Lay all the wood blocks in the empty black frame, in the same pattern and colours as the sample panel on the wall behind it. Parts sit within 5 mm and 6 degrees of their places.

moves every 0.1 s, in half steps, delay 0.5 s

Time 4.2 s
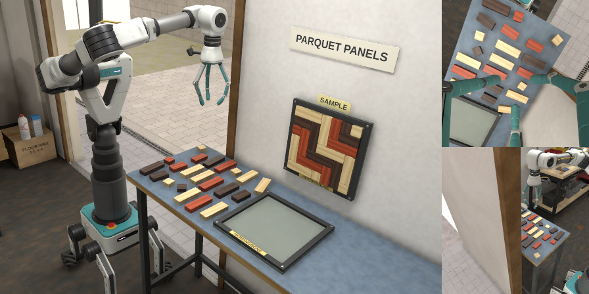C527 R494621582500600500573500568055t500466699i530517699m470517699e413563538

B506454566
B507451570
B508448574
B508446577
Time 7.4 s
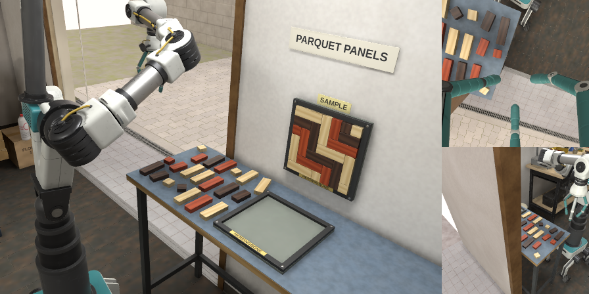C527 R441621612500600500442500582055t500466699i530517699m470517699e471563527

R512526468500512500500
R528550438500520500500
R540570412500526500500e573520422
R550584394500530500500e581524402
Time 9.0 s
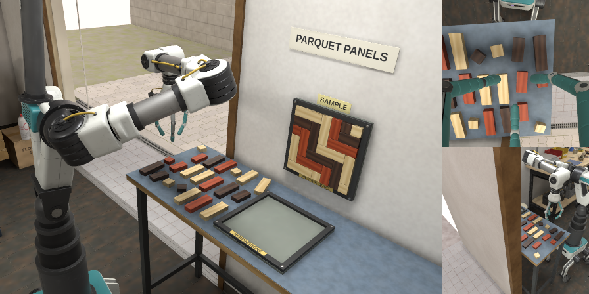C527 R463658568500600500485500599055t500466699i530517699m470517699e500577482

R542568406500532500500e495552389
R531554428501528498500
R519544452499522497500
R510528476
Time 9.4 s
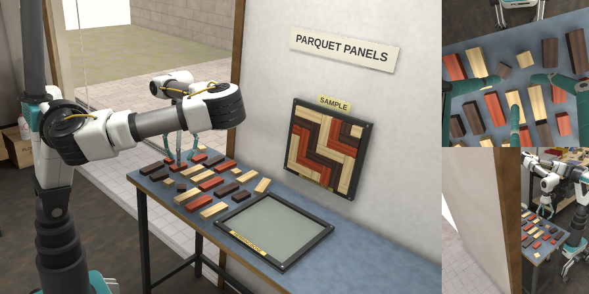C527 R471672552500600501502499600055t500466699i530517699m470517699e503583467

R503512490498506499500
hold
hold
hold
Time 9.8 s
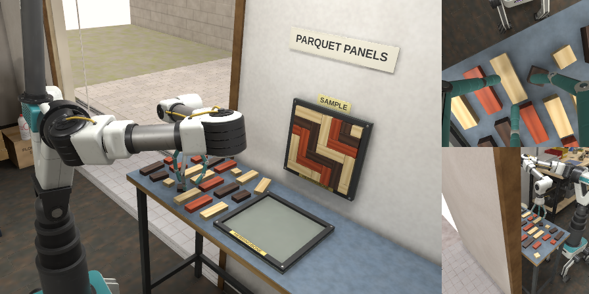C527 R479685534500600501522499598055t500466699i530517699m470517699e503594447

hold
hold
hold
hold
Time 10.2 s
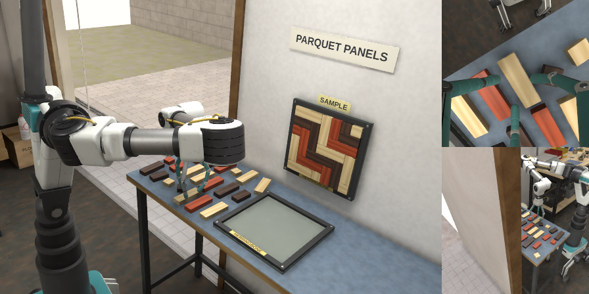C527 R480688532500600500526500597055t500466699i530517699m470517699e503595446

R499498502
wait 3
R496512501
R493528502
R494534500
R496528501
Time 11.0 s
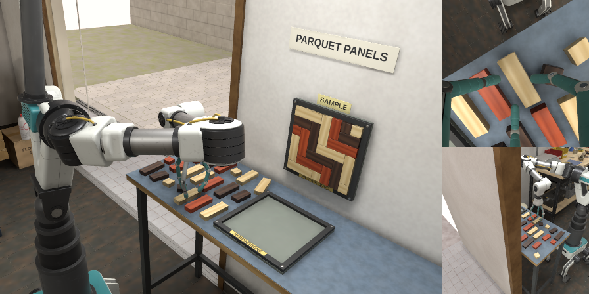C527 R480688532500600500526500597055t500466699i530517699m470517699e503595446

R497514501
hold
hold
hold
Rt500502500i498499500m502499500
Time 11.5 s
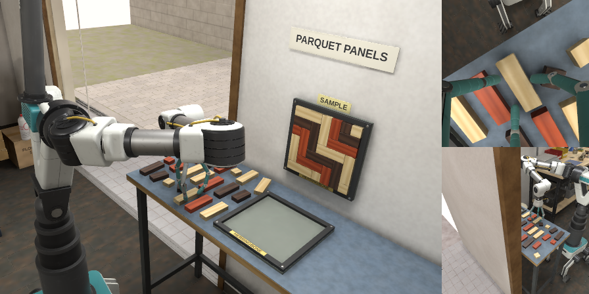C527 R480692532500600500526500597055t500466699i530517699m470517699e503597447

Rt500505500i496498500m504498500
hold
Rt500505500i496498500m504498500
Ri496498500m504498500
hold
R497494501t500503499i494496499m505498499
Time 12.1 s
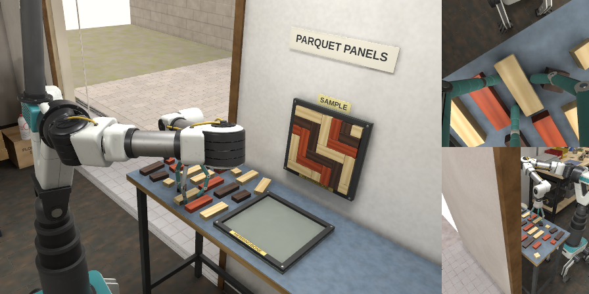C527 R480694532500600500526500597053t500467699i529516699m471516699e504598447

R497474501t500505499i492495498m506498499
R500452500500502500500t500505499
R513440498500512500500
R535442494500526500500m504500499e488472471
R571460489500546500500i493495498
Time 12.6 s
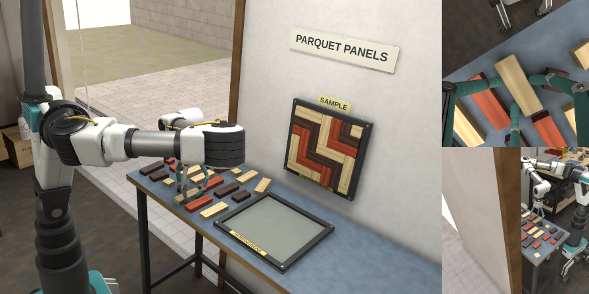C527 R480694532500600500526500597045t500472700i526515700m475514699e504598447

R603478484500562500500m504501499
R624492480500572500500
R634496481501576498500
R634498481499576497500e495504482
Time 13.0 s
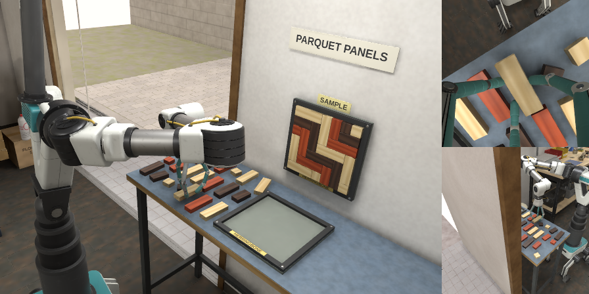C527 R481687532500600500529500596042t500474699i526515700m477512699e502594445

R634496480499576497500
R634496480499576497500
R636496480501576498500
R634498480501576498500m504502499
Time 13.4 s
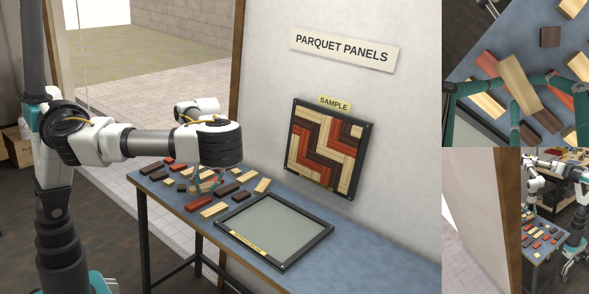C527 R496683530499600500556500583042t500474699i527515700m477512699e501594440

R632498481499576497500e509504526
R624500480499578497500e511504533
R612500485499574497500i492496498m504497499e510504535
R584506487501564498500e509506530
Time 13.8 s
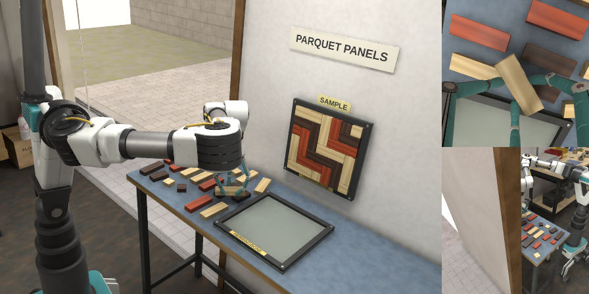C527 R522683526500600500589500545042t500474699i527515700m477513699e501595439

R557510491501550498500
R529508494501530498500m504500499
R511504499
hold
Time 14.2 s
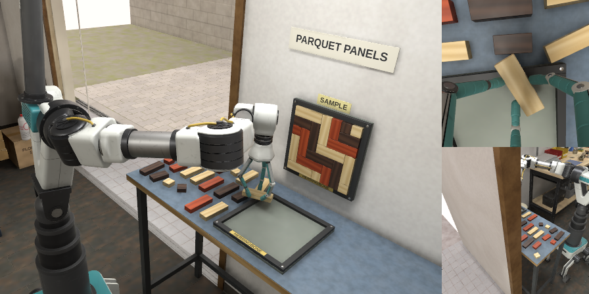C527 R544684523499600500600501502042t500475699i527515700m478513698e502595443

R497496501499502497500i493494499m504502500
hold
hold
Ri492496498m503499499
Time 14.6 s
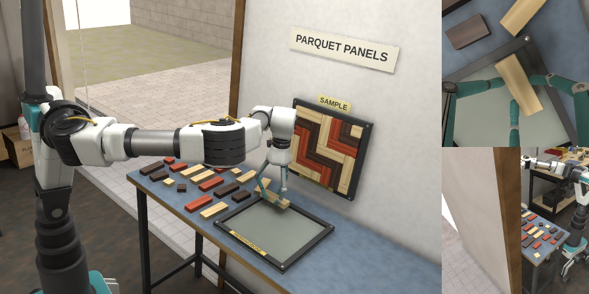C527 R554685522499600500597501476041t500475699i526516699m478511698e503596446

R496502501
R494510500502498501500
R493518502
R493522502
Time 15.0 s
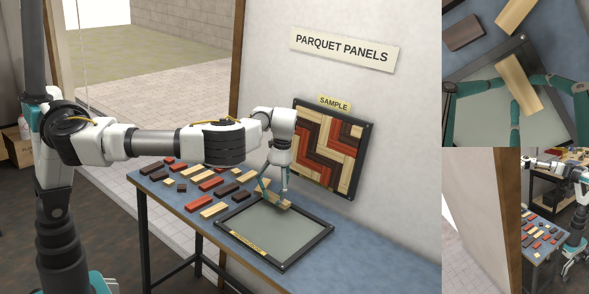C527 R554686522500600499596500474041t500475699i527515700m478512699e503596446

R495520503
R492516504
R495510503
R495504503
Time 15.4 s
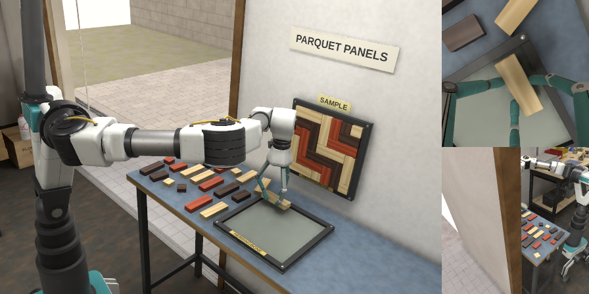C527 R554687522500600500597500474041t500475699i526515700m478511698e503597446

Ri493495498m504501499
hold
hold
Rt500501500i497497499m502500500
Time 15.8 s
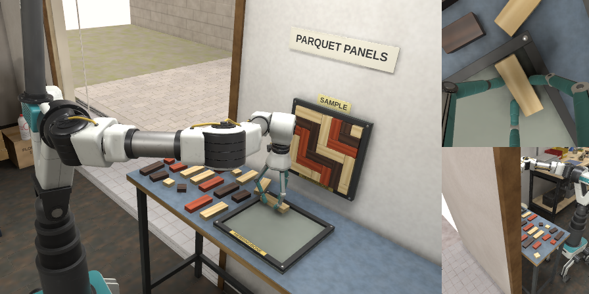C527 R554690522500600500597500474041t500475699i526515700m478511698e503598446

R496498499t500499500i499500500m500499500
Ri500501500m499500500
R498498499501500498500t500498500i501501500m498501500
R498496499504500493500t500498500i502501500m498502500
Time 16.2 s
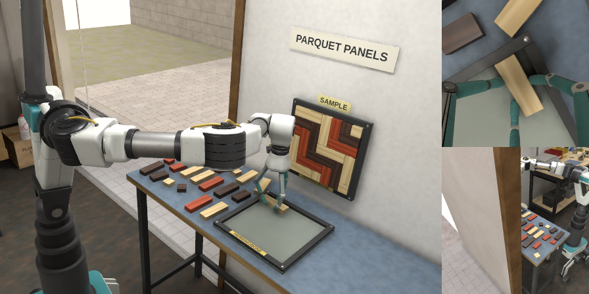C527 R553691522500600500597500474041t500475699i527515700m478512698e503599447

R497494501509502490500t500497500i502501500m497502500
R501492504512502489500t500493500i504502499m495504500
R507492511512502489500i502501500m495504501
R512494516507500492500i501500500
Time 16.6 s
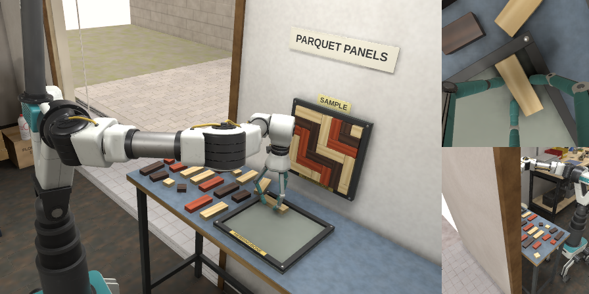C527 R553691522500600500597500474044t500473699i528516700m477511698e503599446

R512496516i499499500m498502501
R510496514
R506494508
R503482505499500502500e502488513
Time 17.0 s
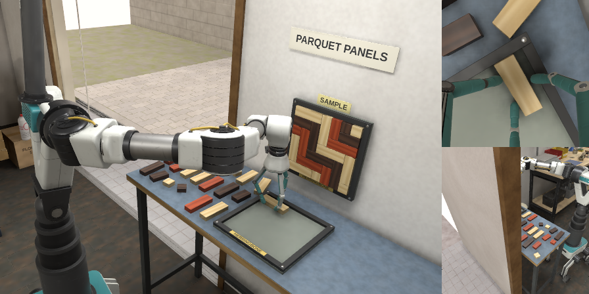C527 R554691523506600506596496474055t500467699i531518699m472515699e502599442

R497468503497498503500e502486513
R481462509497490501500e500484506
R455466515497482501500e498486499
R417476530498468499500
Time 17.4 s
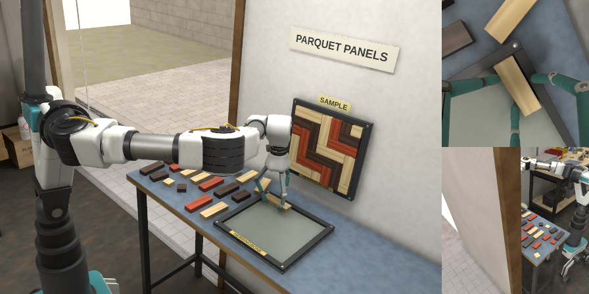C527 R557690526508599507596494474057t500466699i531517699m470517700e503599443

R382486542496458499500
R358494552496450499500
R349496553496446499500e500490506
R347496554496446499500
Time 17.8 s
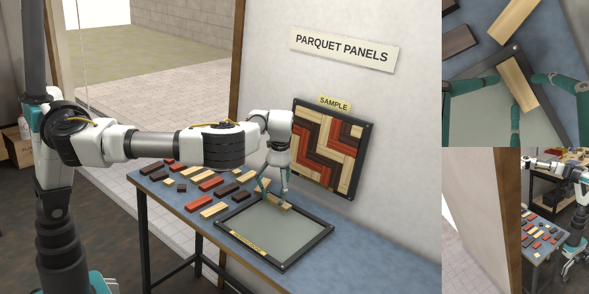C527 R554686527506600506597495478057t500466699i531517699m470517700e503596444

R347498554496446501500
R347498554497446501500
R348500555497446501500e508490547
R348498555497446501500e509488559
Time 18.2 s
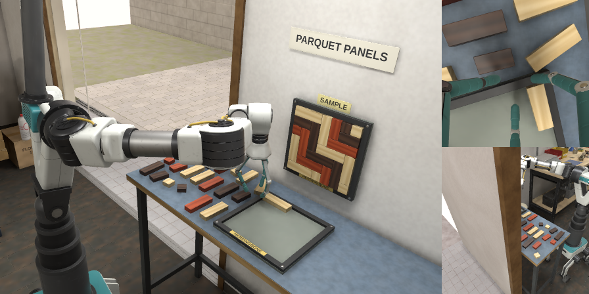C527 R533684534506600506600494505057t500466699i531517699m470517700e502595444

R348498555496446501500e509486572
R348498557495446503500e507484584
R348498555495446503500
R348498555495446503500
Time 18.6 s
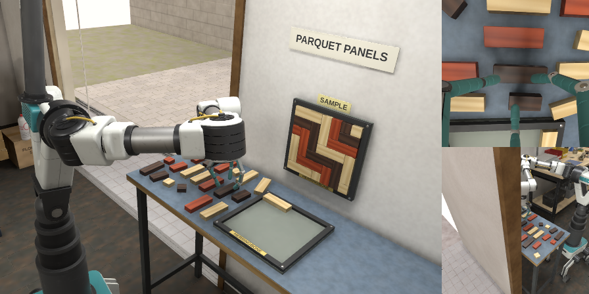C527 R508684544504600505593494536057t500466699i531517699m470517700e503593450

R349500553495446503500
R358504552495446503500
R374510546497448503500e486500605
R403514536497456501500
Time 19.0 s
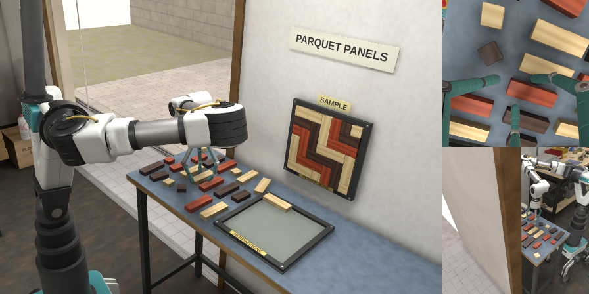C527 R483684553503600504577495563057t500466699i531517699m470517700e504590465

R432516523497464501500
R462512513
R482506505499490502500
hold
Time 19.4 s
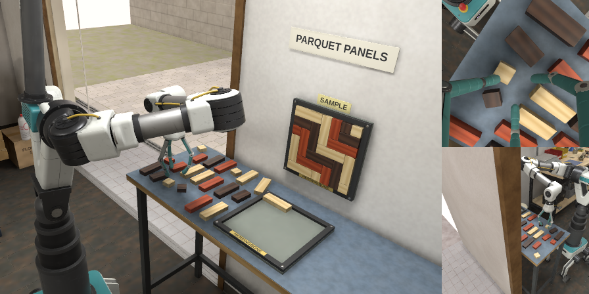C527 R459685561501600501554498584057t500466699i531517699m470517700e503589485

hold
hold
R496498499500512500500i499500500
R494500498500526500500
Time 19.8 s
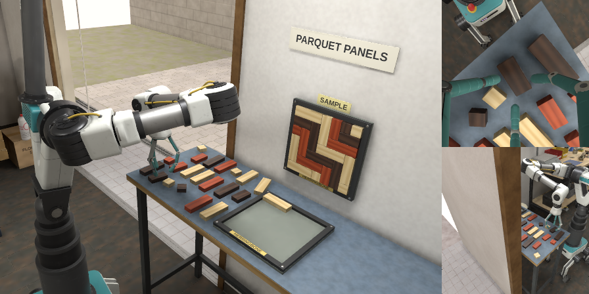C527 R450687564501600500541500591057t500466699i531517699m470517700e501589492

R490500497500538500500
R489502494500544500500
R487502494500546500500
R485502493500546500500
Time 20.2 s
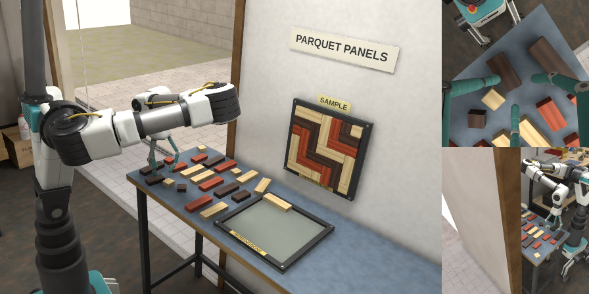C527 R450688564500600500541500591056t500466699i530517699m470517700e501590493

R485502493500546500500
R485502493500546500500e497496501
R486502491500546500500
R486502491501546498500
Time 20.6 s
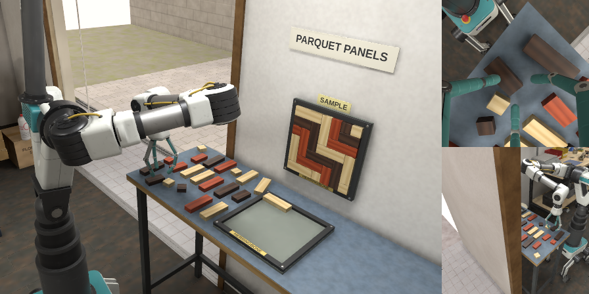C527 R449688563500600500561500579056t500466699i530517700m470517700e501590493

R485502493500546500500
R485504493500546500500
R485502493500546500500
R485502493500546500500
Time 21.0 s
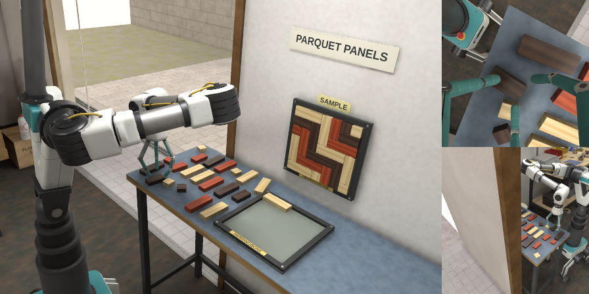C527 R447689562500600500580500560056t500466699i530517700m470517700e501590493

R489502494500544500500
R492502498500540500500
R494508498500528500500
R496514499
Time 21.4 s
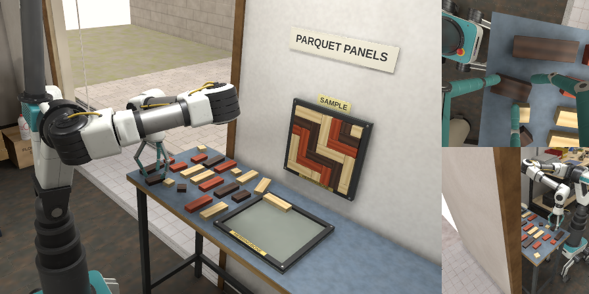C527 R445689561500600500593500536056t500466699i530517700m470517700e501590494

R496518499
R497518501e502508501
R497512501
hold
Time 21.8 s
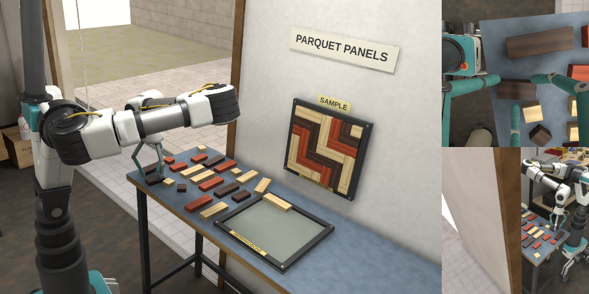C527 R444690560500600500599500513056t500466699i530517700m470517700e501591494

hold
hold
Rt500502500i498498500m503499500
Rt500504500i496497500m505498500
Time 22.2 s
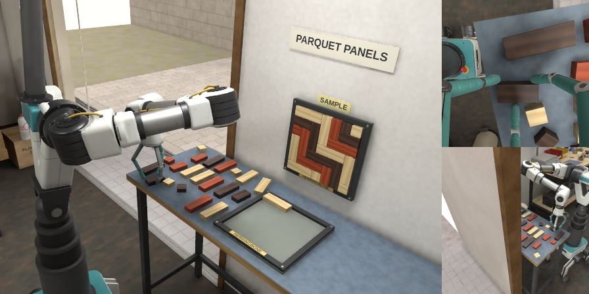C527 R444693560500600500599500511056t500466699i530517700m470517700e501593495

Rt500504500i496497500
Rt500504500i495498500m504497500
Rt500504500i496498500m500499500
Rt500501500i497499499m503498499
Rt500503499i494497498m508496498
Ri495498499m509496498
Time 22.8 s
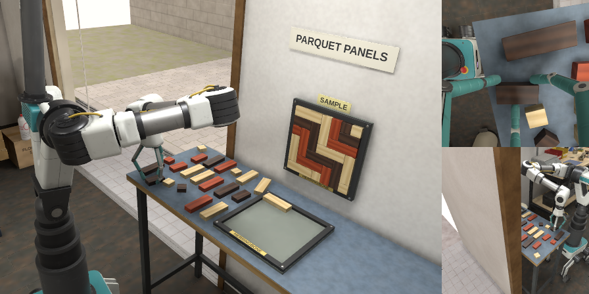C527 R444694560500600500599500511050t500469699i527515700m473516700e501593495

R498494499t500504499i495499499m509495498
R498474499
R500452500500498500500i495500499m507495498
R514440494500488500500
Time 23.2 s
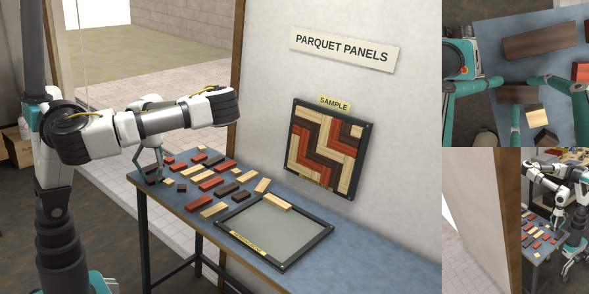C527 R444694560500600500599500511044t500471699i524513699m474515700e501593495

R535444484498478499500i495501499
R575462467498462499500m508496498
R607480452498448499500
R631492445500440500500e518512363
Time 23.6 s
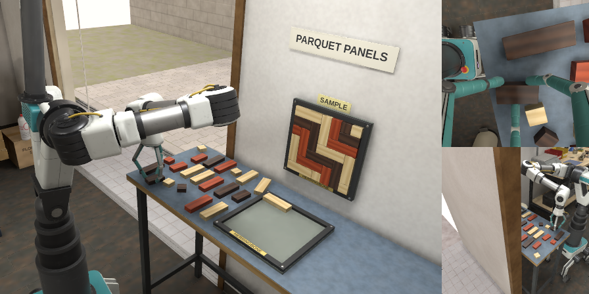C527 R444690560500600500599500511043t500472699i523512699m474515700e501591494

R639496439500436500500e510512363
R641498440501434498500
R639498439499434497500
R639498439499434497500
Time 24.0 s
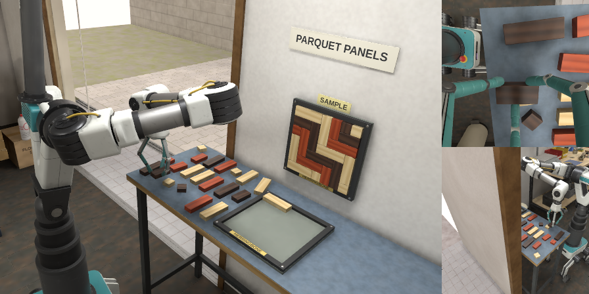C527 R452684557500600500597500526043t500473699i523512699m474515700e502587487

R639498439499434497500
R641498440499434497500e487516416
R641498440501434498500
R640496442499434497500
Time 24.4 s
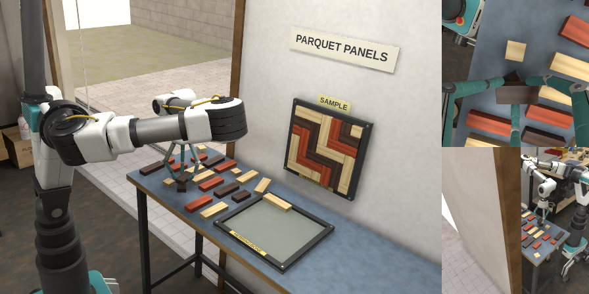C527 R478683546500600501578500562043t500473699i523512699m474515700e504590460

R639498439498434499500
R639498439499432497500
R638498441501434498500e493510475
R629498444501434498500
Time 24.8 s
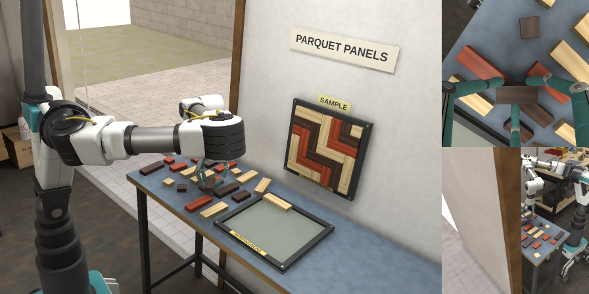C527 R499683537500600500554500584043t500473699i523512699m474515700e503593448

R614500450501436498500
R587506463499444497500
R561510473499456497500
R531510487499472497500
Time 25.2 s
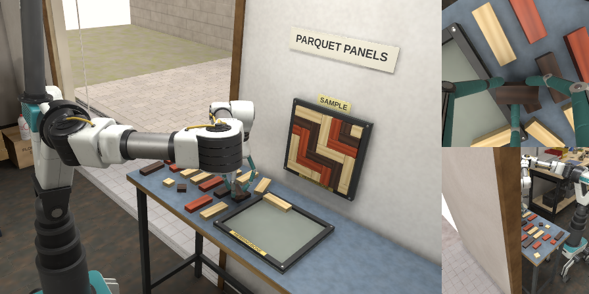C527 R526683525499600500513500599043t500473699i523512699m474515700e501596438

hold
hold
hold
hold
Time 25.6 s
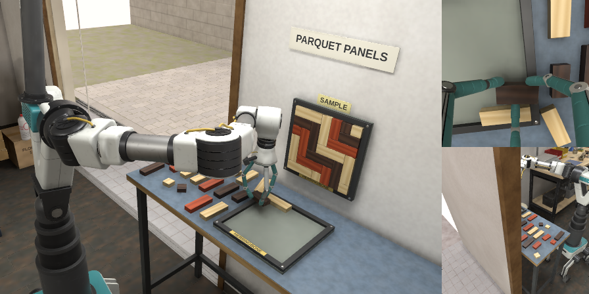C527 R543685518499600500481499598043t500473699i523512699m474515700e501598437

R496506501
R494514500t500502500i495502500m508494498
R494522500
R494524500t500503500i495498499m508496498
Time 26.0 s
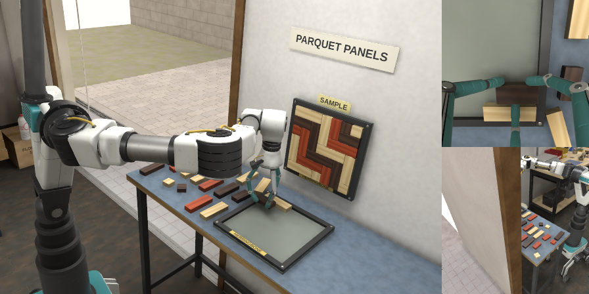C527 R545686517500600500475500597043t500473699i523512699m474515700e501598437

R493520502
R492512504
R494506505
hold
hold
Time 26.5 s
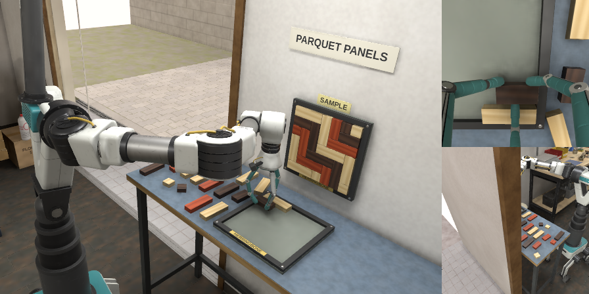C527 R545688517500600500475500597043t500473699i523513699m474514700e501600438

hold
hold
Rt500501499i497500499m504497499
Rt500501500i500500501m500500501
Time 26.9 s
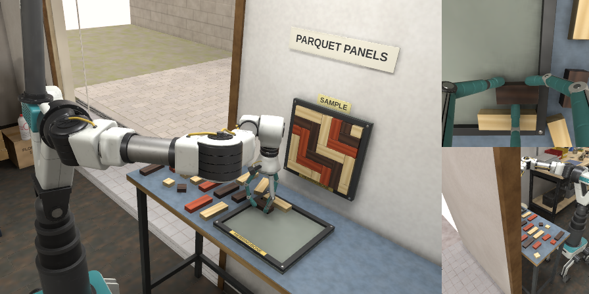C527 R544691518500600500475500597042t500473699i523511699m474515700e501600438

Rt500499500i501501500m499501500
R496498499503500499500t500498500i502501500m499501500
R495496496512500489500t500497500i502502499m499501499
R493492496522500478500t500497500i503502500m498501500
R498490499525500474500t500497500i503502500
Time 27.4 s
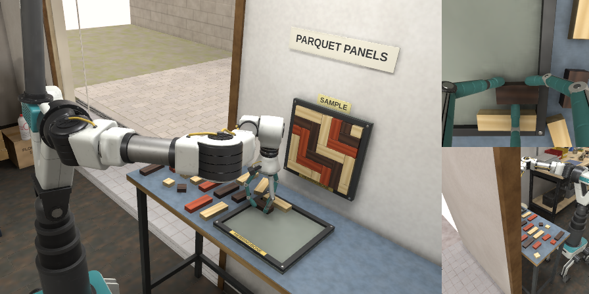C527 R544691518500600500475500597043t500473699i523511699m473515700e501601438

R504490508524500476500t500497500i503502500m499500500e476508444
R512492516i502502501e490504478
R515494519509500492500
R512496516
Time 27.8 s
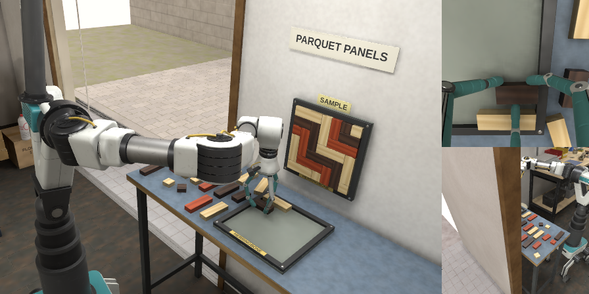C527 R544691518503600503475497597047t500471699i525513699m472517700e501601436

R509496511i500501500
R502482507497500503500
R498468508494500506500
R482464517494502506500
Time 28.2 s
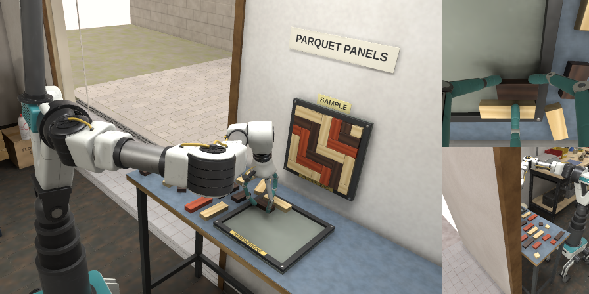C527 R547690520515598516474489596053t500467699i529515700m471517700e497603427

R463468532494504505500
R427480559496508505500e515484540
R396488583496512505500e519482554
R374494601496514505500e523484572
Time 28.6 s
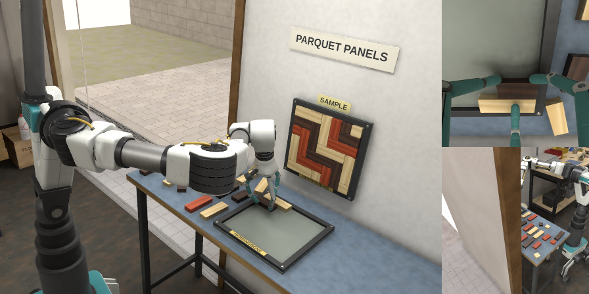C527 R548688522514598515474489596053t500467699i529516700m471517700e498602429

R368496607496516505500t500499501e524486583
R365496608498516508500e522482595
R365498608498516508500
R365498608498516508500
